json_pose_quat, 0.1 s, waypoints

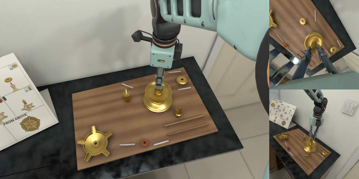R 563 5 149, 0 0 -100, 94 -35 0, 24. Base. Camera 206 119 657, 55 -4 -83, -14 -99 -5
{"arm": {"position": [0.563, 0.005, 0.149], "rotation": [0.000, -0.821, -0.571, -0.002], "gripper": 0.024}, "base": [0.000, 0.000, 0.000]}

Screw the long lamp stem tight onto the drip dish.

{"arm": {"position": [0.563, 0.005, 0.148], "rotation": [0.000, -0.972, -0.235, -0.002], "gripper": 0.011}}
